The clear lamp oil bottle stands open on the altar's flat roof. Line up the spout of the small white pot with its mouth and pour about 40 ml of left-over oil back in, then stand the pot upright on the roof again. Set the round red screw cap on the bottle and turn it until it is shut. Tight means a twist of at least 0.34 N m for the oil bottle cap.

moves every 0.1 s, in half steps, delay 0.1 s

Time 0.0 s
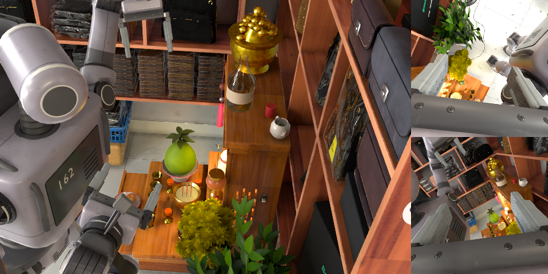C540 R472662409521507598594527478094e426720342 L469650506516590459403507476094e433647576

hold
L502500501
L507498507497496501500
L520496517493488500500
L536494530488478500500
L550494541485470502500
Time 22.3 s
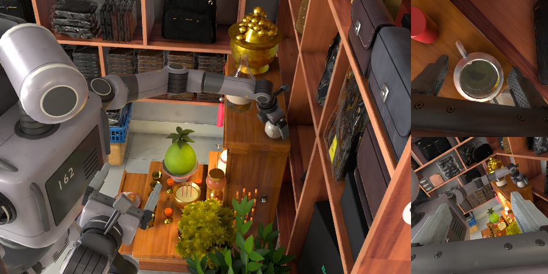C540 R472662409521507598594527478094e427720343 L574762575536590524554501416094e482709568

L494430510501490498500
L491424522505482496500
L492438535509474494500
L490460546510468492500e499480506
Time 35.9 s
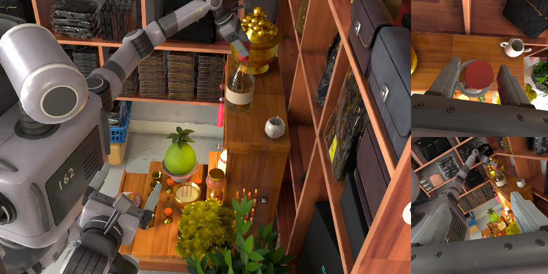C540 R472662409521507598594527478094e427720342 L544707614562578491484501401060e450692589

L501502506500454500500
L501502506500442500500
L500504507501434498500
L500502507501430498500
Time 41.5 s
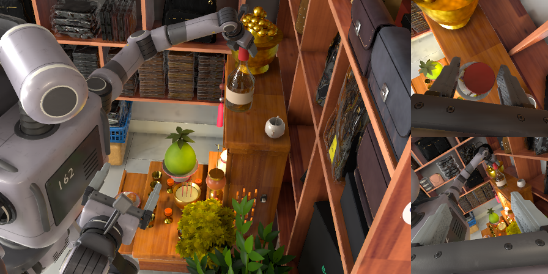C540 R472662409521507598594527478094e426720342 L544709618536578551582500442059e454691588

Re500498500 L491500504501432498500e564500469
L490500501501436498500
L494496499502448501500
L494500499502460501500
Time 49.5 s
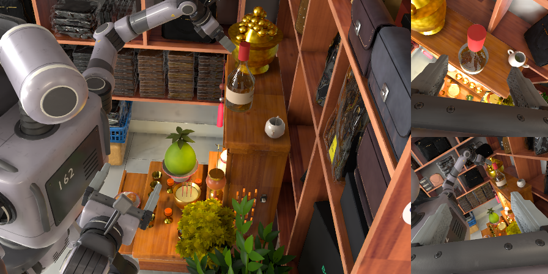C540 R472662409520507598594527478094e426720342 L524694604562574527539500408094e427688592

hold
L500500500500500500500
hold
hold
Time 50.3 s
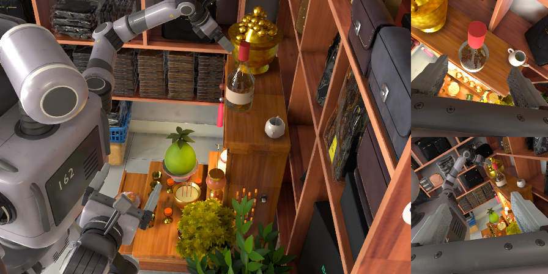C540 R472662409521507598594527478094e426720342 L523694603561575527540500408094e426688592

hold
hold
hold
hold
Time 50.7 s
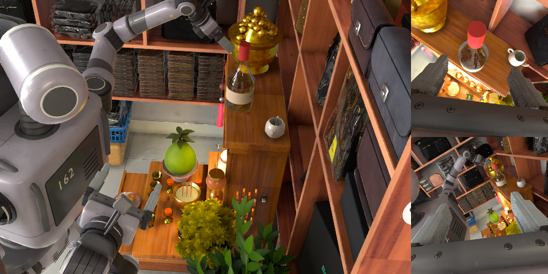C540 R472662409521507598594527478094e426720342 L523694603561575527540500408094e426688592

hold
hold
hold
hold
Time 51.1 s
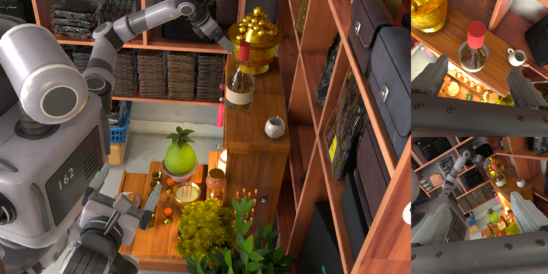C540 R472662409521507598594527478094e426720342 L523694603561575527540500408094e426688592

hold
hold
hold
hold
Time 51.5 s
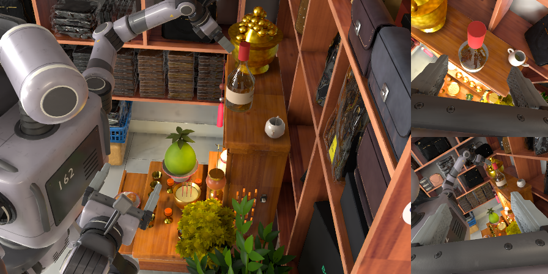C540 R472662409521507598594527478094e426720342 L523694603561575527540500408094e426688592

hold
hold
hold
hold
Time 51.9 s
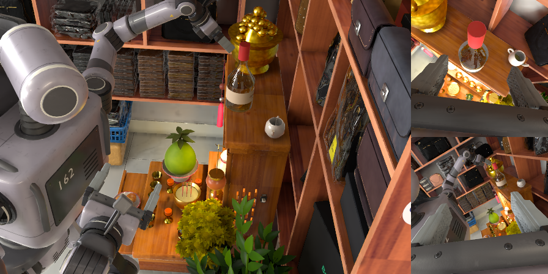C540 R472662409521507598594527478094e426720342 L523694603561575527540500408094e426688592

done
